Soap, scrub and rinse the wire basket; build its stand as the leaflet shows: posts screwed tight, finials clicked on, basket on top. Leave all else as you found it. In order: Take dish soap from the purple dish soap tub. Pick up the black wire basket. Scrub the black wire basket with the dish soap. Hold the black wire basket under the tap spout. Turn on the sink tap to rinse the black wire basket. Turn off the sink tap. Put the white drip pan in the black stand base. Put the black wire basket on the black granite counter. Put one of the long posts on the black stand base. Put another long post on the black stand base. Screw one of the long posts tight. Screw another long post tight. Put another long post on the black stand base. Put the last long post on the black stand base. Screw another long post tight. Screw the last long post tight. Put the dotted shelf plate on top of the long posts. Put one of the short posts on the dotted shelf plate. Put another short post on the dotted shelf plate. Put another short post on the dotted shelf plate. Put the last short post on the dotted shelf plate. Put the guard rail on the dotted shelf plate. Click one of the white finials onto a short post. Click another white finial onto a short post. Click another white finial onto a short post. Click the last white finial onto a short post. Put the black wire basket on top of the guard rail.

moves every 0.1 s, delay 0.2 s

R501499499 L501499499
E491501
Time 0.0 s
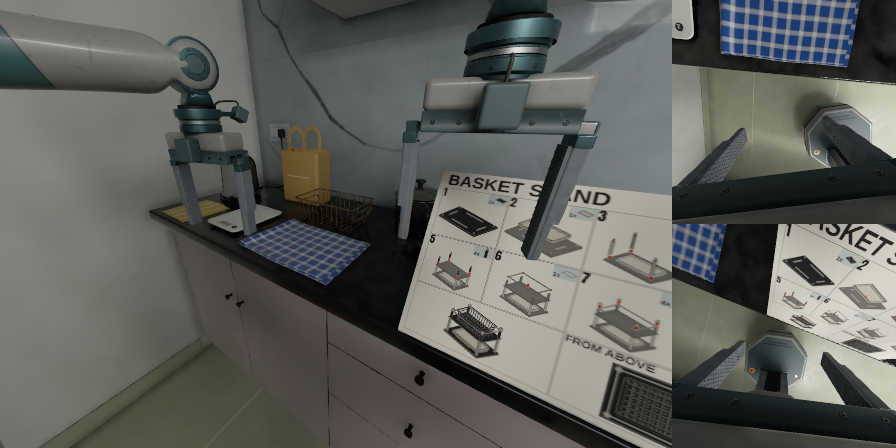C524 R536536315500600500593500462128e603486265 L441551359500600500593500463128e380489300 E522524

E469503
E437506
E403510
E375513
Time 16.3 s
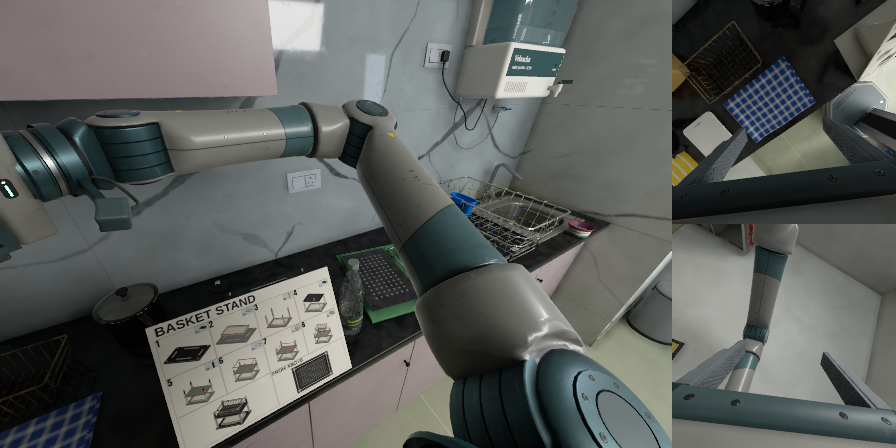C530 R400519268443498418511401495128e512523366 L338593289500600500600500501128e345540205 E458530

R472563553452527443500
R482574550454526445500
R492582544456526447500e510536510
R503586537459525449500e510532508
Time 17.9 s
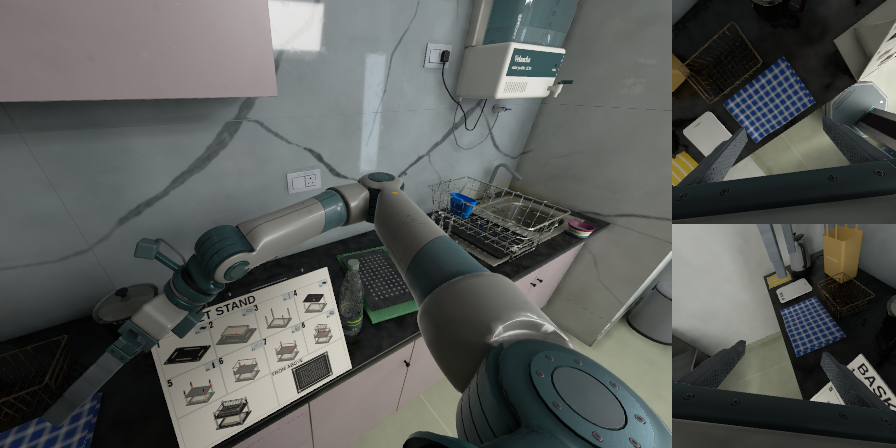C530 R408600300430562464491542590128e524557375 L338594289500600500600500501128e345540205 E458530

hold
hold
hold
hold
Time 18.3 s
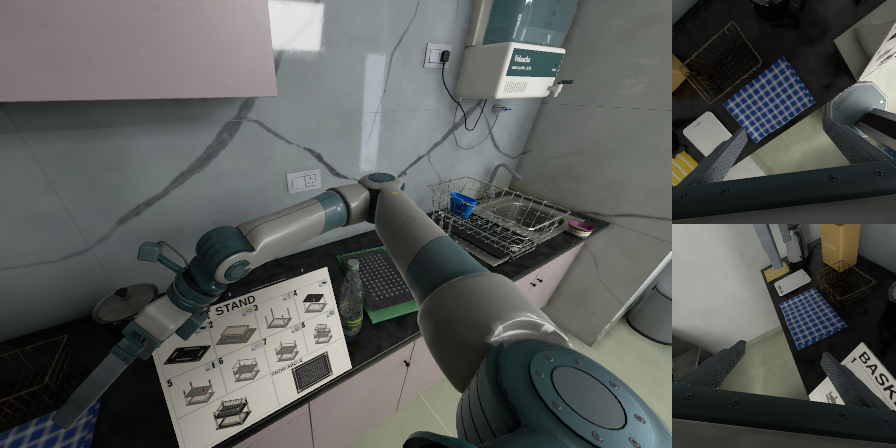C530 R409601300432564463493544590128e524556375 L338593289500600500600500501128e345540205 E458530

R502499499
R503499498
hold
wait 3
E510504
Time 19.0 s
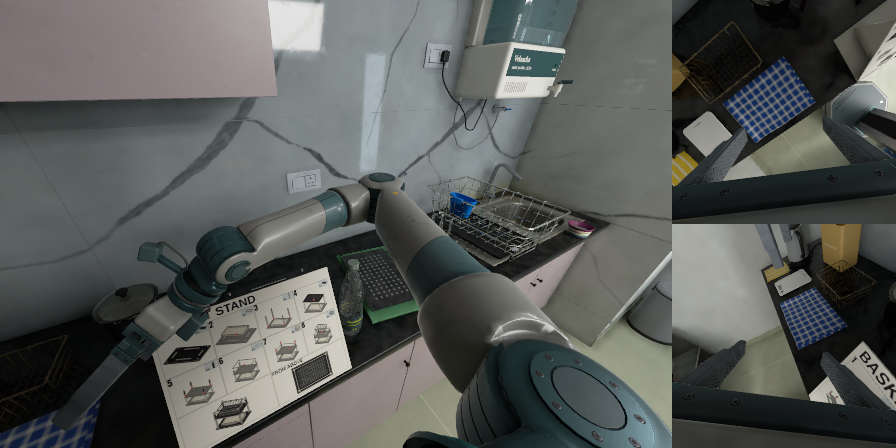C530 R410601300432564463492544590128e524556375 L338593289500600500600500501128e345540205 E458530

E534514
E568527
E600538
E620545
E622546
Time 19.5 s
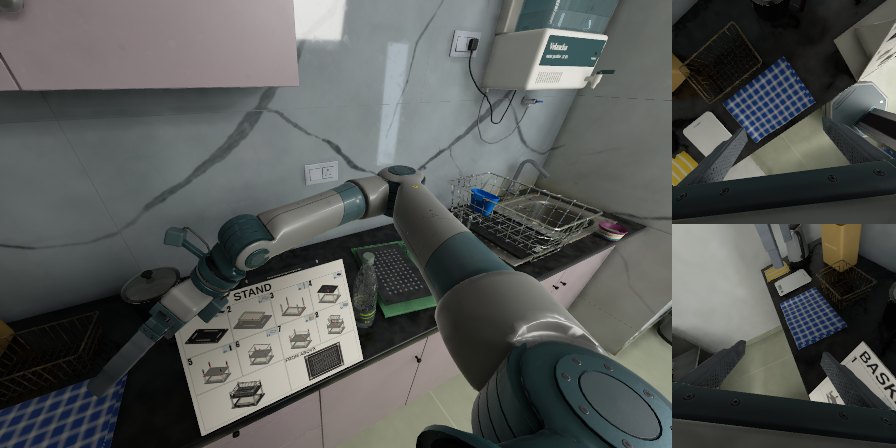C534 R422599313427564474507544590128e547555369 L350592314500600500599500485128e344539230 E467534

E604540
E571527
hold
hold
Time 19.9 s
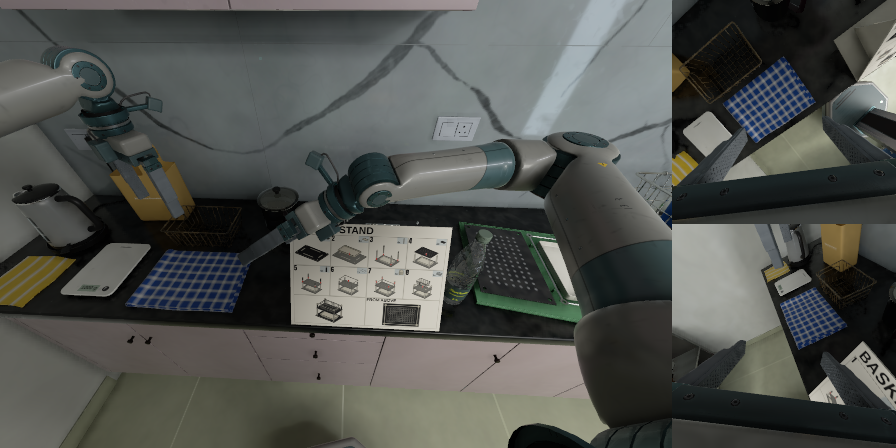C544 R471595340424564511548544576128e607551331 L407588373500600500581500441128e362534302 E495544

hold
hold
hold
hold
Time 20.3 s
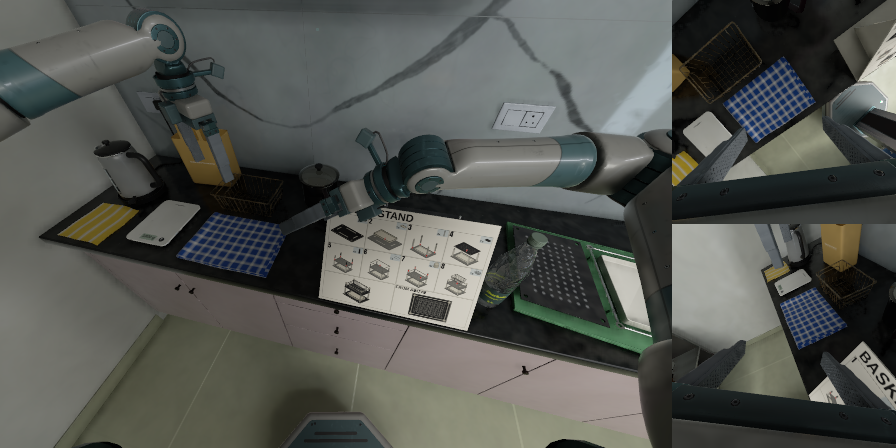C546 R481595342425564518554544572128e616550322 L420587381500600500575500434128e369534314 E500546

R503498501498505498460 L502500500504500497460
R507498504495510496460 L503502501508500493460
R510497507492515494460 L503504502513500489460
R512497508490518493460 L503505502516500486460
R513497509489520493460 L504504503518500484460
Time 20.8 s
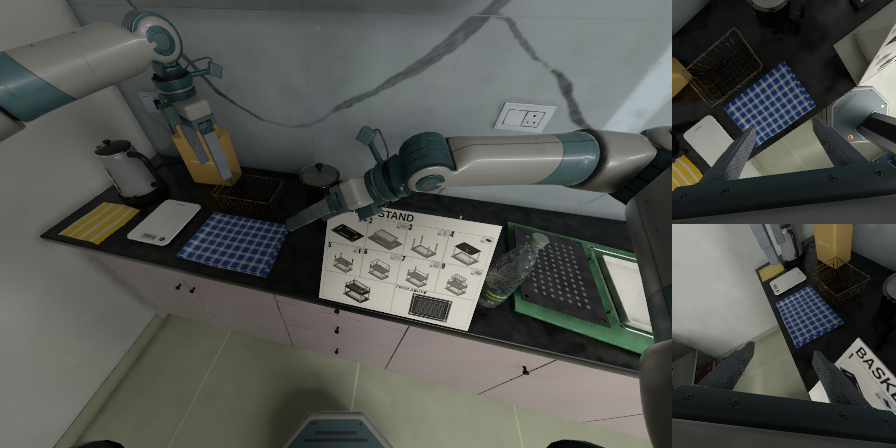C546 R482594343429567521561545565088e615548322 L421588381506600507575500434086e365536310 E500546

R514497509488521492487 L505504503518500484461
R515497509488521492500 L506503504518500484500
R515497509488521492500 L506503504518501484500
R516497509489521492500 L505502503516500486500
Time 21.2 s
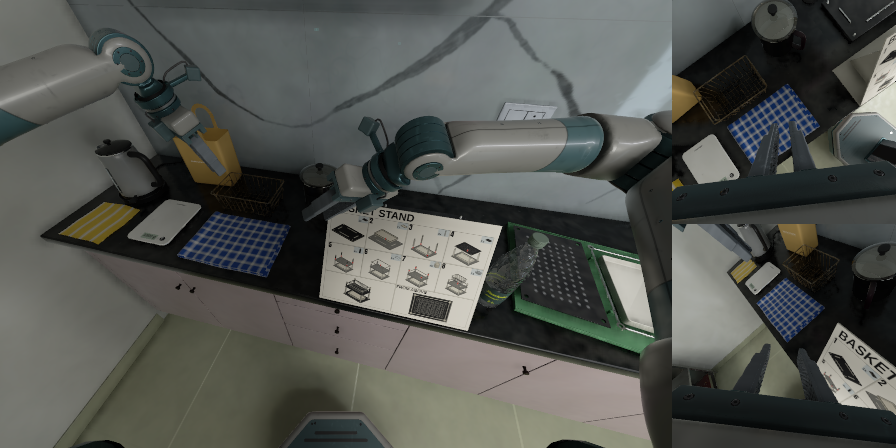C546 R487594347440576526578546543046e612543324 L422590383523594526575500434018e354543300 E500546

R515497508489521492500e484478505 L504501501513500489500
R515497508489521491500 L503500500508500493500
R516497508488521491500
R516497508488521492500
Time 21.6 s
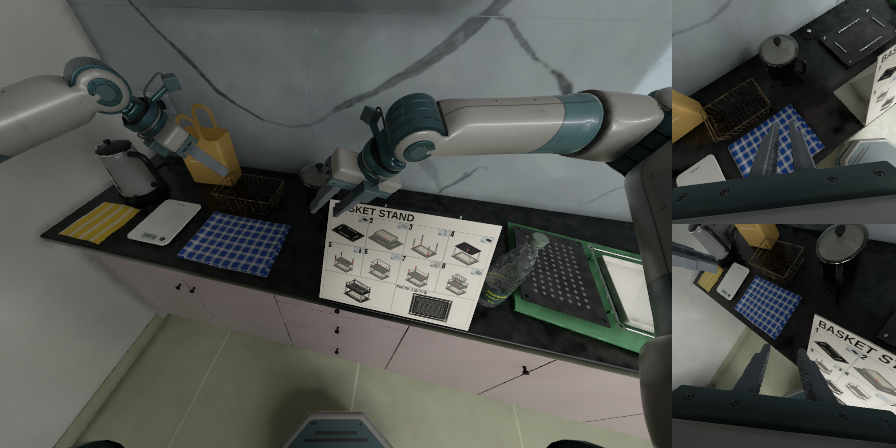C546 R492593350454584529589543517046e607535326 L423591384535585540575500434018e348548292 E500546

R517497507488521492500
R516497507489521492500
R516496506489521492500
R515496506489521492500
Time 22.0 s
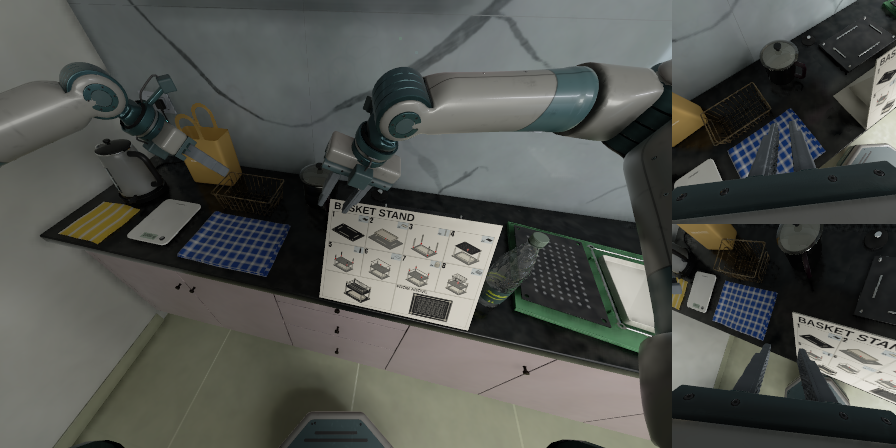C546 R497592353469592526593534489046e602530327 L424591384536584541575500434018e347549291 E500546

R515496505488521492500
R515496506488521492500
R515495506489521492500e481487504
R516495505489521491500e482487503
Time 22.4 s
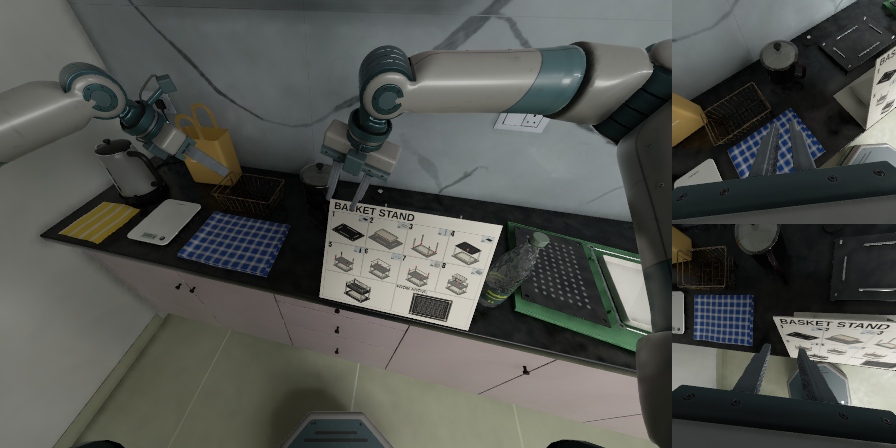C546 R501591355483597518590523463046e597525328 L424591384536584541575500434018e347549291 E500546

R515495505489521491500e481489504
R515495504488521492500e482493504
R514495505488521492500
R515495505489521492500
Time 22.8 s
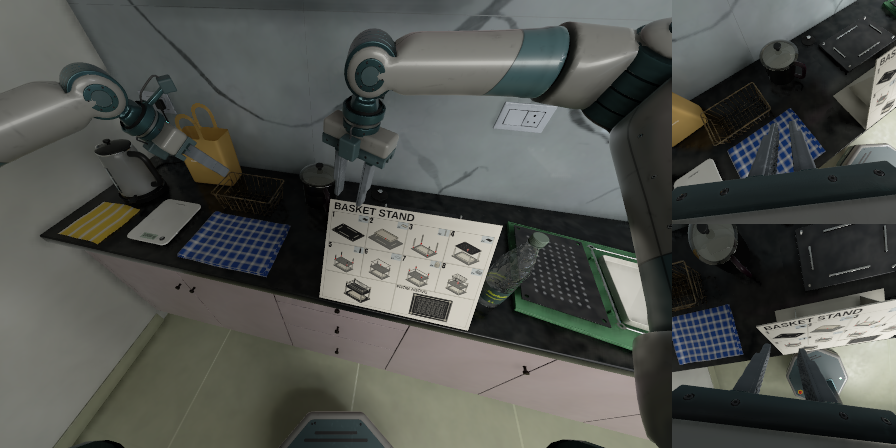C546 R506590357496600508580508440046e591521329 L424591384536584541575500434018e347549291 E500546

R514495504489520492500
R512496503491517493500
R510496502492514495500 L501498498
hold
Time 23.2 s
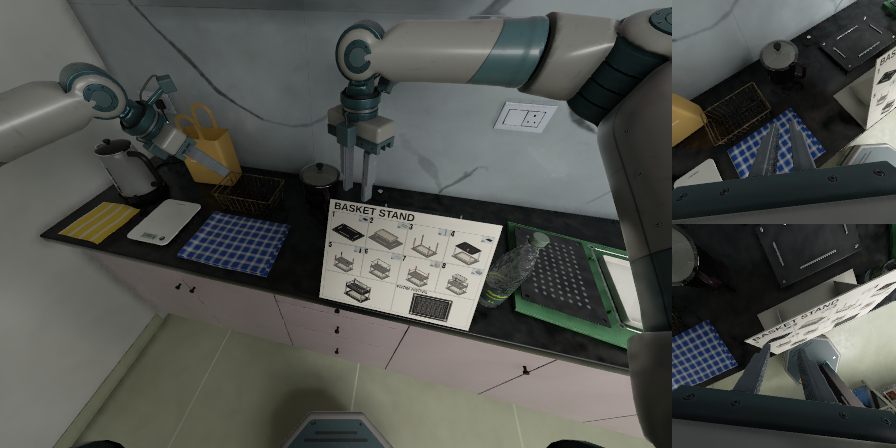C546 R511588359506600493562491422046e586520330 L424591384536584541575500434018e347549291 E500546

R504498500498504498500
hold
hold
hold
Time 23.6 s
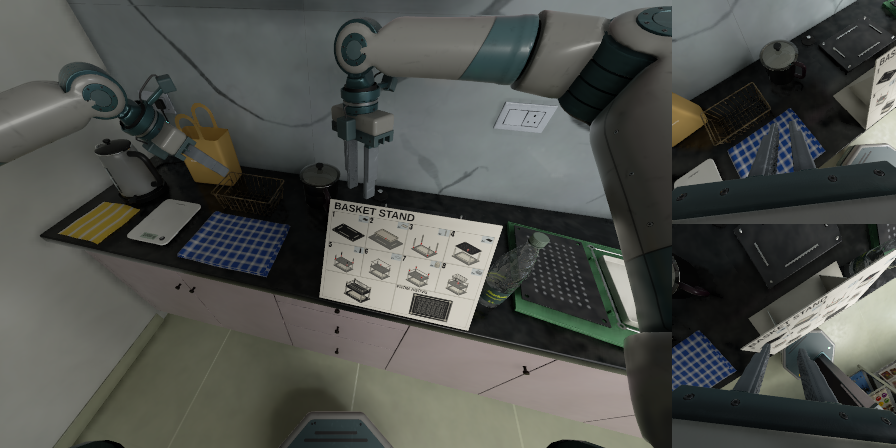C546 R512588359507599490558488419046e585520331 L424591384536584541575500434018e347549291 E500546

hold
hold
R502499499
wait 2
B500497499
B499487495
B498474489
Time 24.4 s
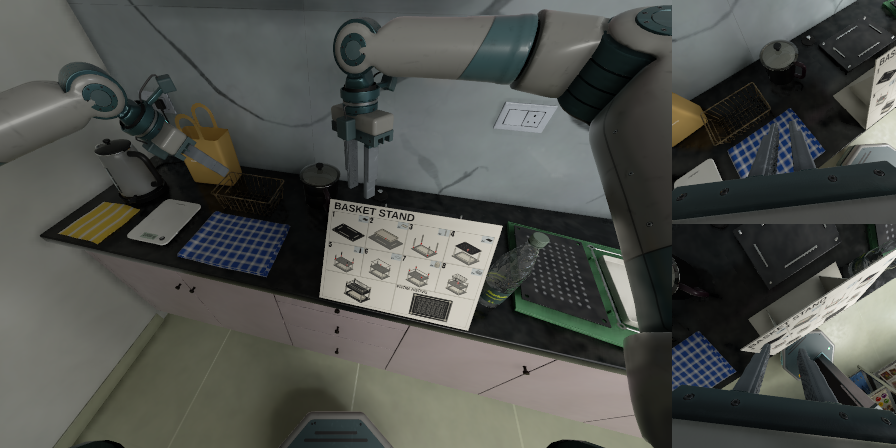C546 R512588360508599490558488419046e585520331 L424591384536584541575500434018e348549291 E500546

B496460484
B495449479
B494441476
B494437474
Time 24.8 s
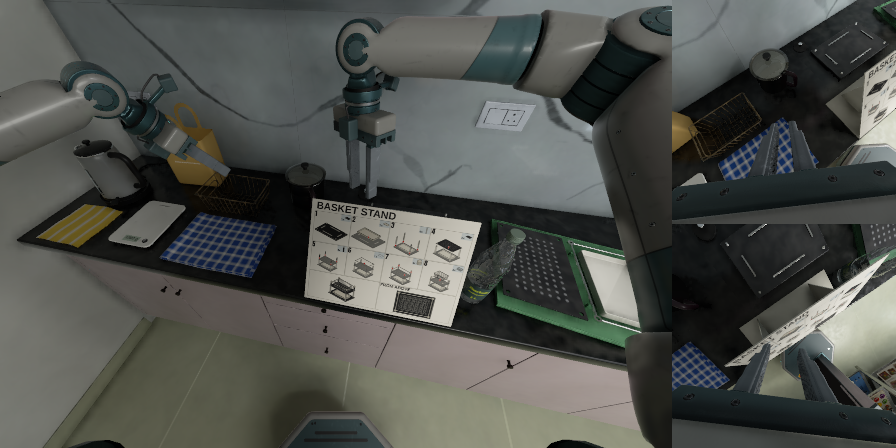C546 R513588359508599490558487419046e588520330 L425591384536584541575500434018e349549291 E500546

R498499498 B494437475
B494440476
B495447478
B496456482
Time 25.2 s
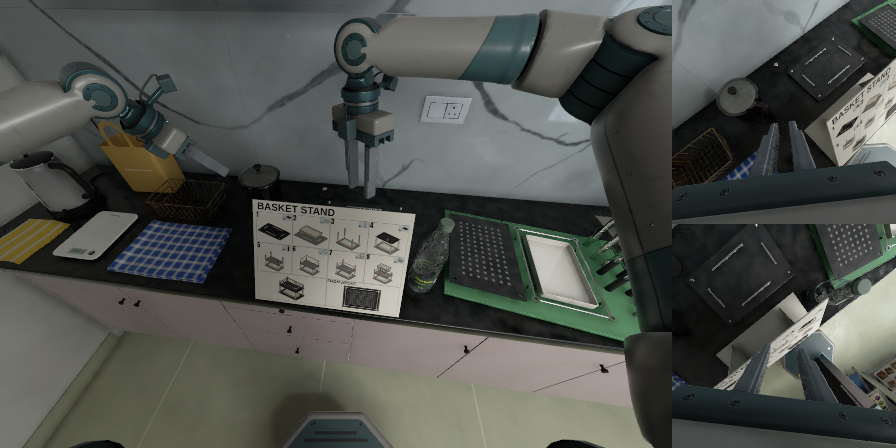C546 R511588359507599490558488419046e584520330 L423590384536584541575500434018e346549290 E500546

B497468487
B498482492
B500492496
B501488495
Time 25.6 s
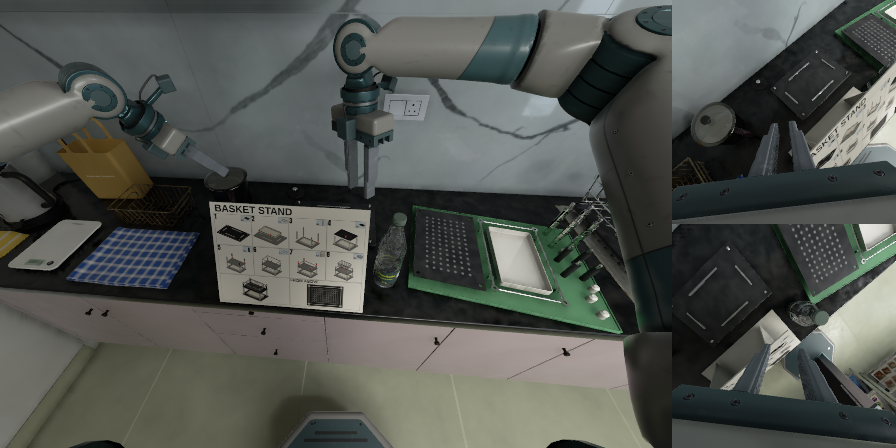C546 R511588359507599490558488419046e582520331 L423590384535584541575501434018e345549291 E500546

B502475490
B503460484
B504448479
B504440475
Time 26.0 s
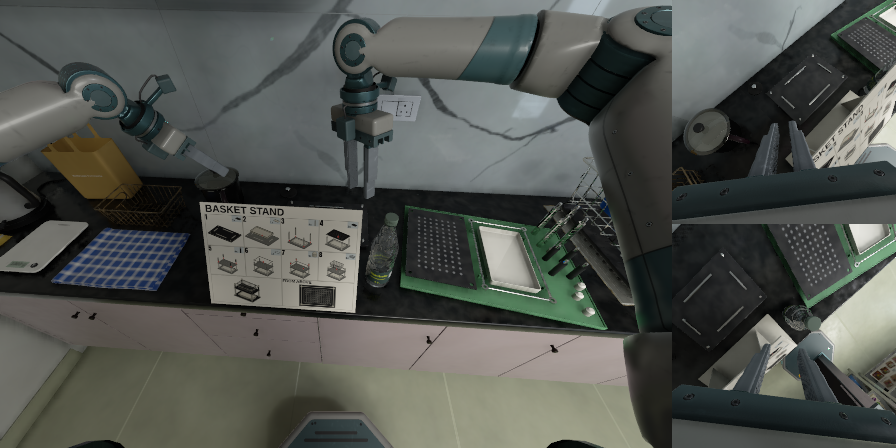C546 R513588360509599490558487419046e589520331 L425591384537583541575499434018e352549291 E500546

B503436474
B503436474
B503440476
B503447478
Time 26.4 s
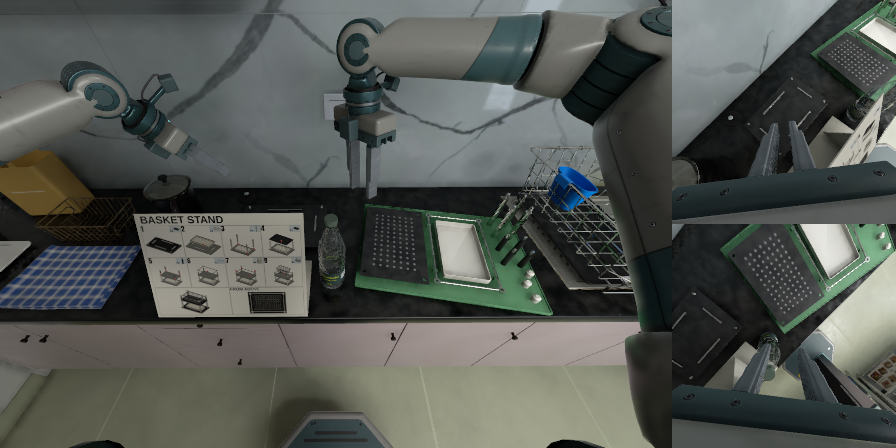C546 R512588359507599490558488419046e584520330 L423590384536584541575500434018e346549290 E500546

B503457481
B502468486
B501482492
B501491496
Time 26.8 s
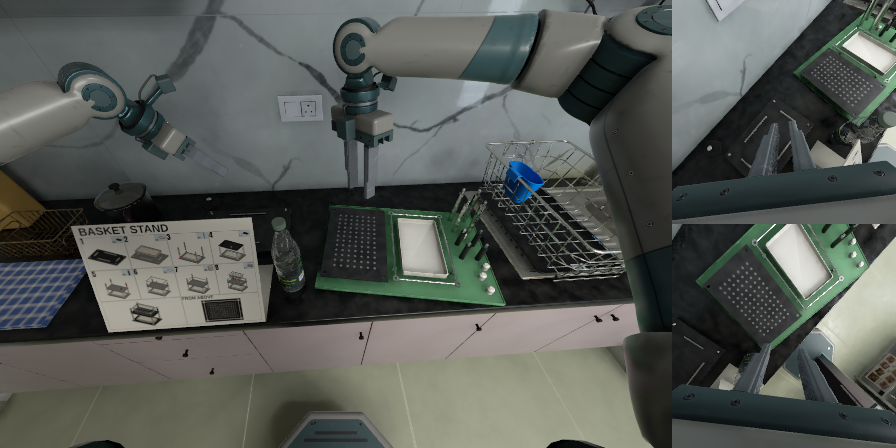C546 R511588359507599490558488419046e583520330 L423590384536584541575500434018e345549290 E500546

B503488495
B506475490
B510461484
B512449479
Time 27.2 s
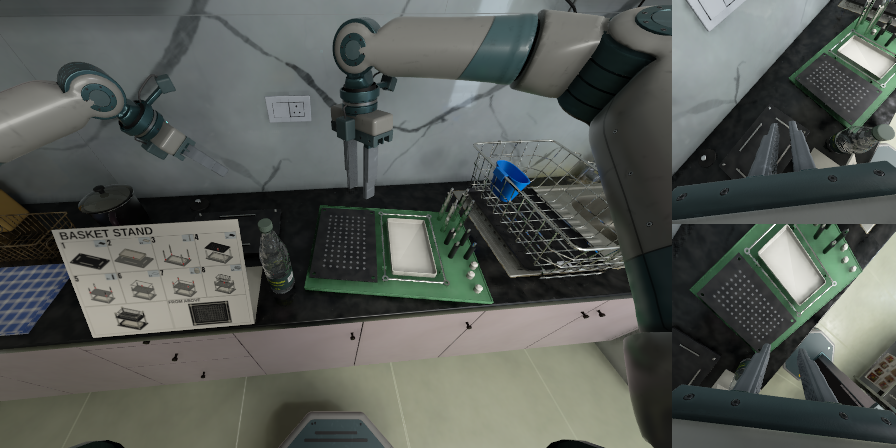C546 R512587360509599490558487419046e588520331 L424591384537583541575499434018e351549291 E500546

B513441476
B514437474
B514438474
B513442476
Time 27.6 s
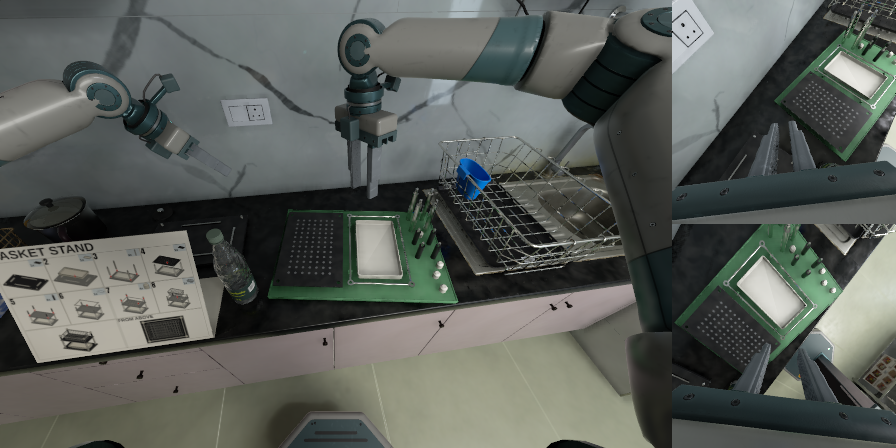C546 R513588359507599490558488419046e584520330 L424590384536584541575500434018e346548291 E500546

B511449479
B510458482
B507470487
B504484493
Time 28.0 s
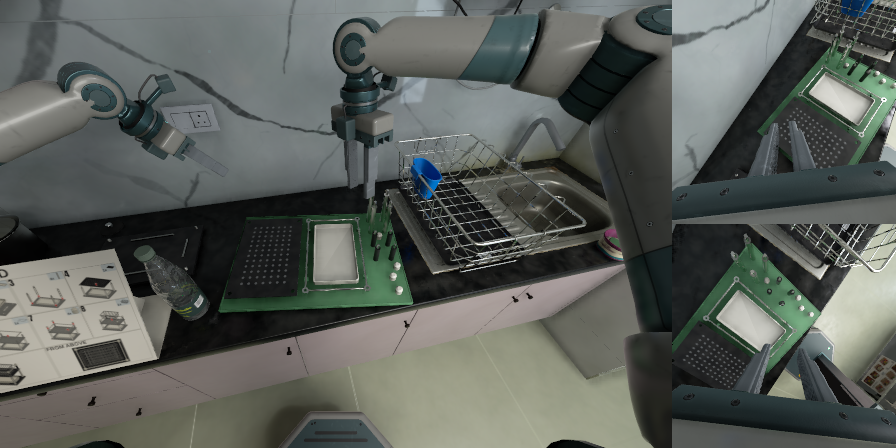C546 R511588359507599490558488419046e584520330 L423590384536584541575500434018e346549290 E500546

B502491496
B505487494
B511475489
B516462484
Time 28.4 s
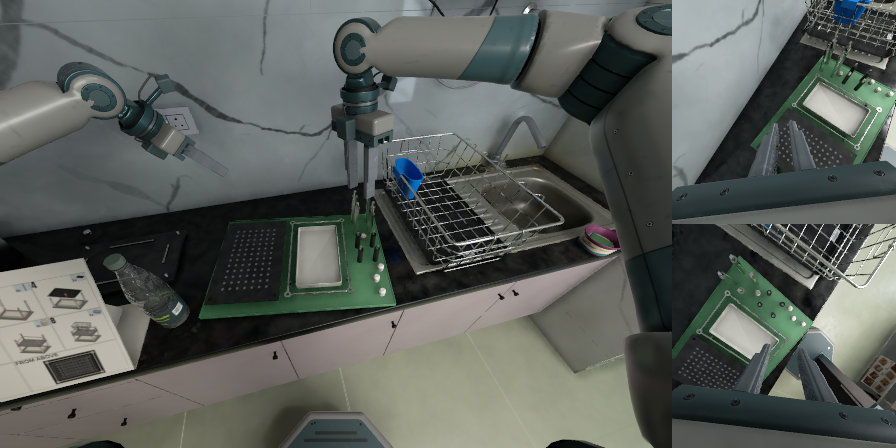C546 R512587359508599490558488419046e586520331 L424591384536584541575500434018e348549291 E500546

R513503504 B520451479
B522444475
B524441474
B523441475
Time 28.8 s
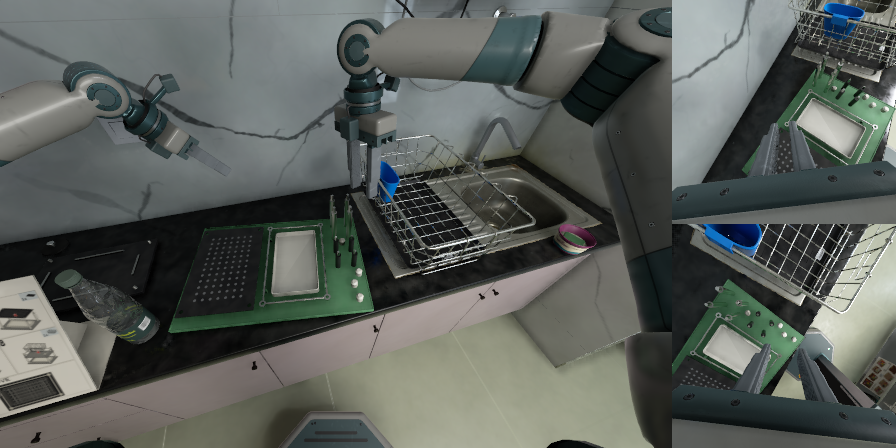C546 R513588360507599490558488419046e586520330 L425591384536584541575500434018e348549291 E500546

B522445476
B519451478
B516461482
B511472487
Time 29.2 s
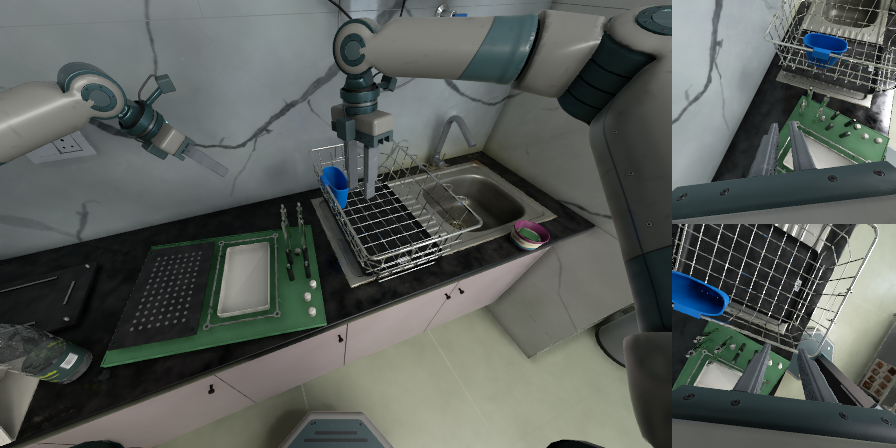C546 R511588359507599490558488419046e584520330 L423590384536584541575500434018e346549290 E500546

B506485493
B504492496
B507488495
B514477489
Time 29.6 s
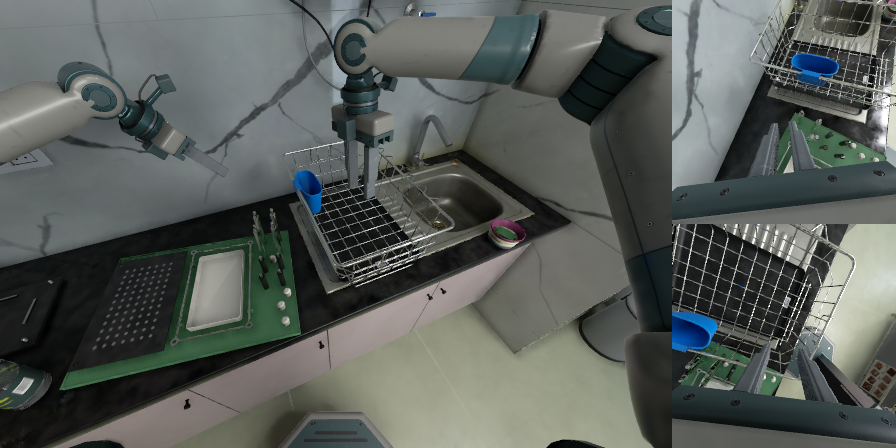C546 R511588359507599490558488419046e583520330 L423590384536584541575500434018e345549290 E500546

B521465484
B527455479
B531448476
B533445474
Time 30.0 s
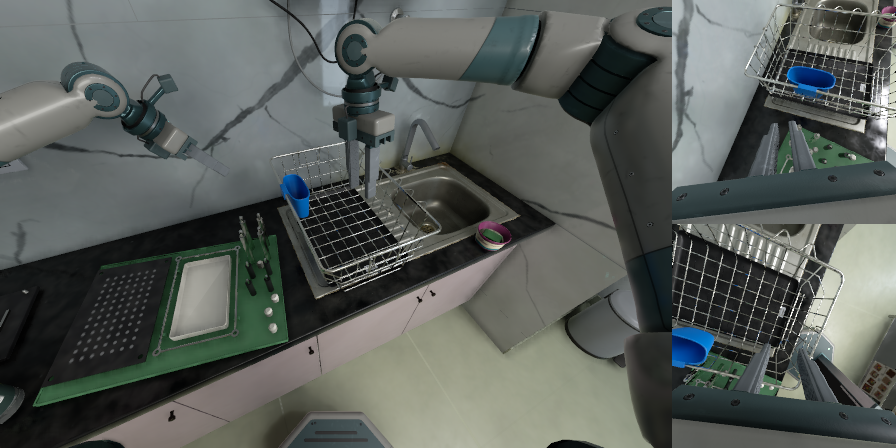C546 R514588360508599490558487419046e588520331 L425591385537584541575500434018e350549293 E500546

B533445475
B530449476
B526455479
B521464482
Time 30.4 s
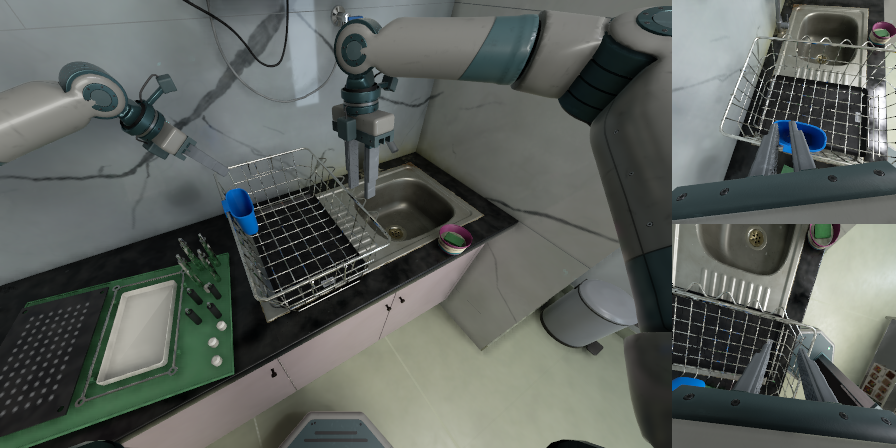C546 R511588359507599490558488419046e584520330 L423591384536584541575500434018e346549290 E500546

B516474487
B509486493
B505493496
B509490494
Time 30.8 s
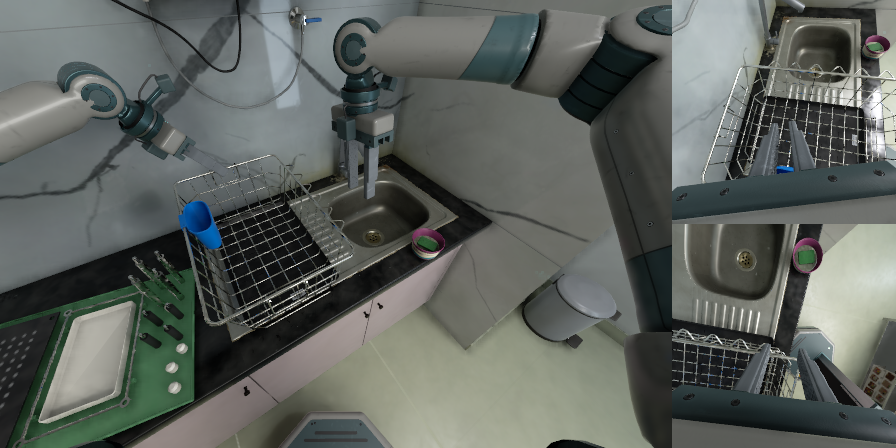C546 R511588359507599490558488419046e583520329 L423590383535584541575500434018e345549289 E500546

B518480489
B527469485
B534460480
B539454476
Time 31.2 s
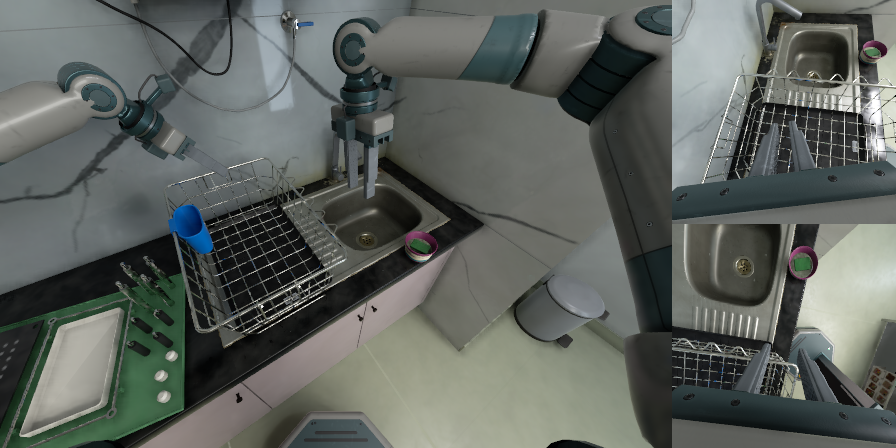C546 R513587361508599491558488419046e588520333 L425590385537583542575500434018e351549294 E500546

B541451474
B541451475
B538455476
B534461479
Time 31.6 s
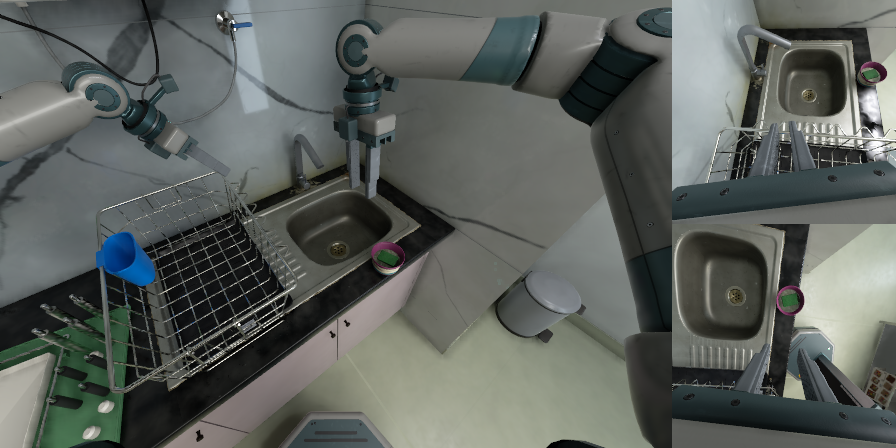C546 R512588359507599490558488419046e584520330 L424591384536584541575500434018e346549290 E500546

B527468482
B520477487
B511487493
hold
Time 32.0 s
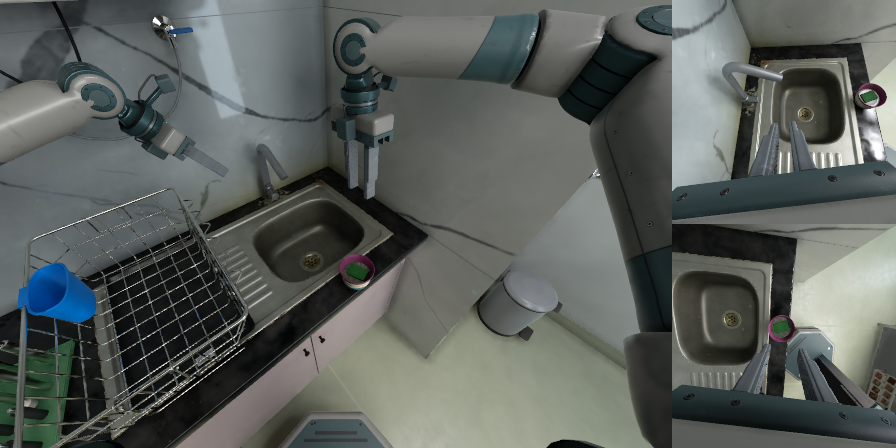C546 R511588359507599490558488419046e583520329 L423591383536584541575500434018e346549289 E500546

hold
hold
hold
hold
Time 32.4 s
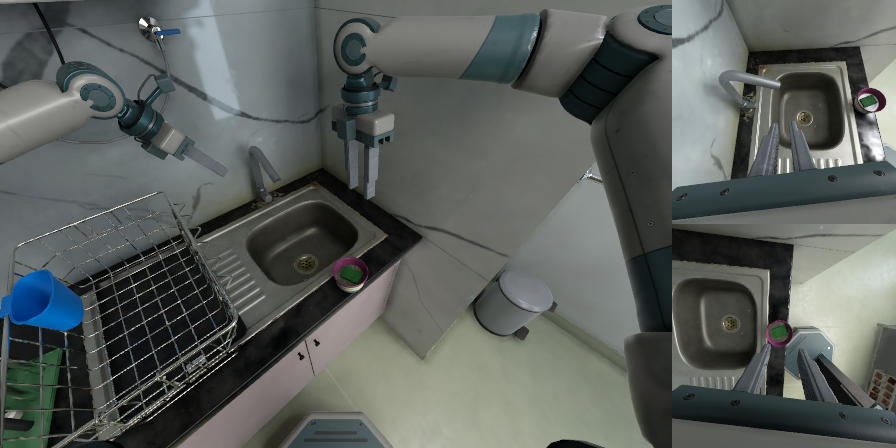C546 R512587359508599490558488419046e585520331 L423590384536584541575500434018e347549291 E500546

hold
hold
hold
hold
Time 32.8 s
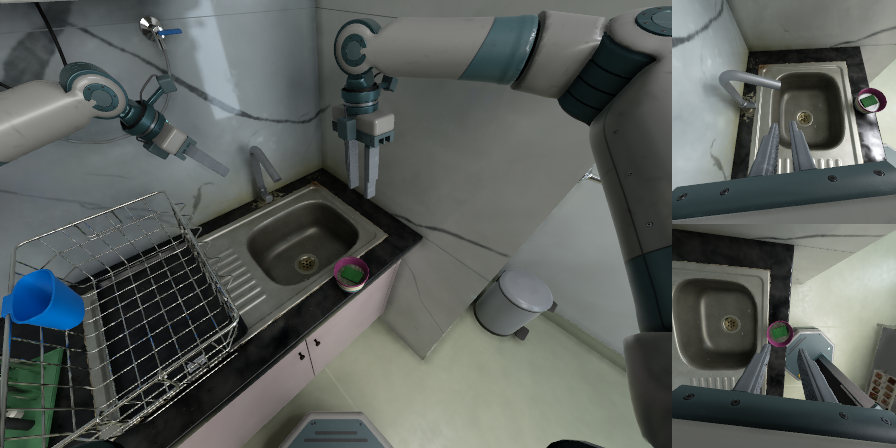C546 R512588359507599490558488419046e584520330 L424591384536584541575500434018e347549290 E500546

hold
hold
hold
R502502499
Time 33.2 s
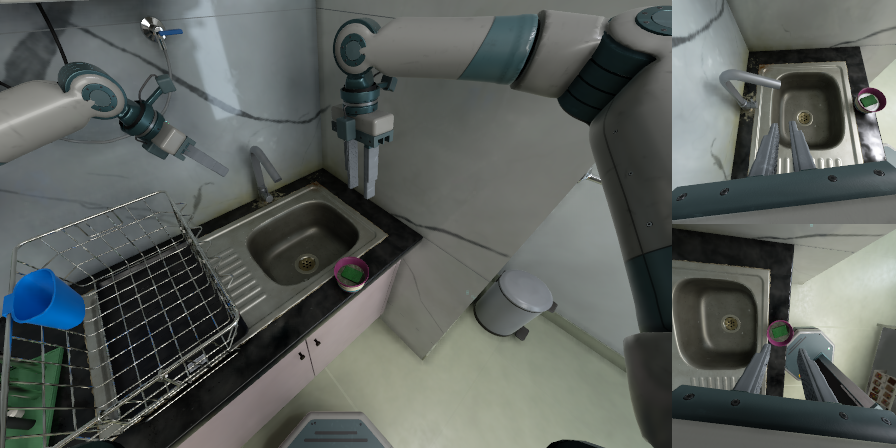C546 R512588360508599490558488419046e585520331 L424590384536584541575500434018e347549291 E500546

R500514496500497500500
R499530494500493500500
R498548492500489500500
R498560491500486500500
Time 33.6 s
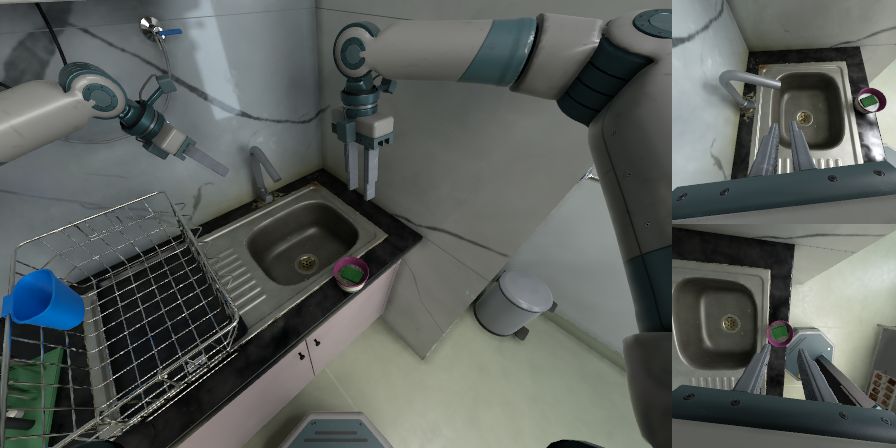C546 R511592359508599490560488421046e585522331 L424591384536584541575500434018e347549291 E500546

R497567490500485501500e496538510
R497569489500484501500
R497569489500485501500
R497569488501484500500
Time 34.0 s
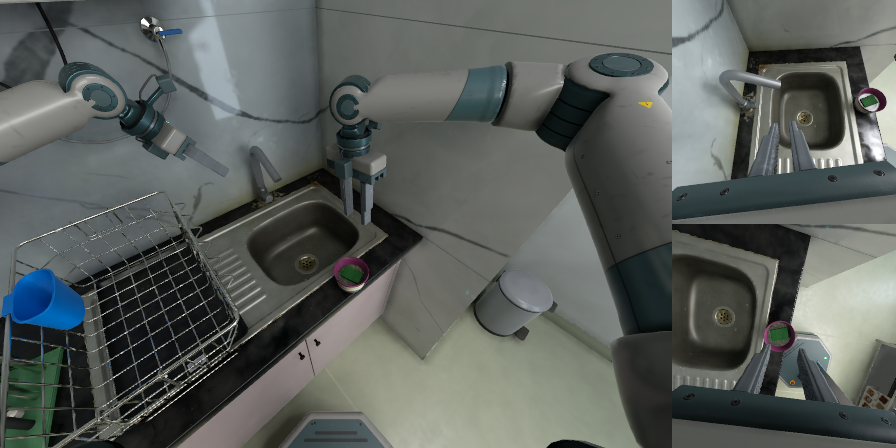C546 R510613356509599491572487432046e584534334 L424591384536584541575500434018e347549291 E500546

R497569489501485500500
R497567489501485500500e491541505
R497558491500487501500e491534504
R498546493500489501500
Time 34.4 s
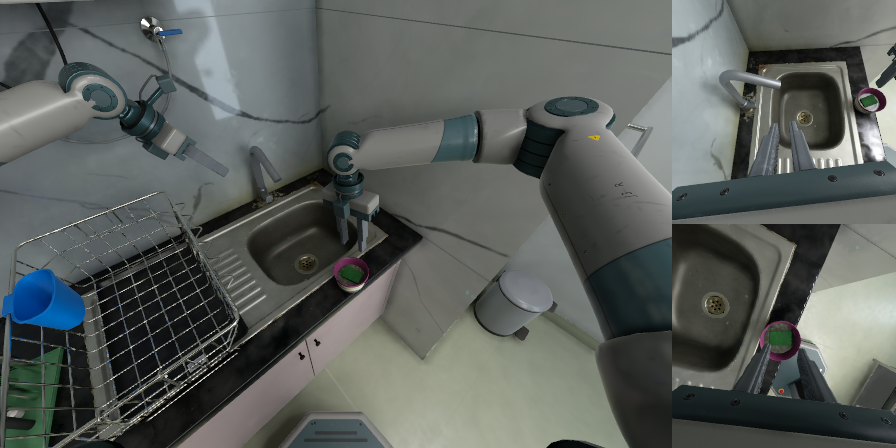C546 R509636353511599493583487445046e582548336 L424591384536584541575500434018e347549291 E500546

R499528495
hold
hold
hold
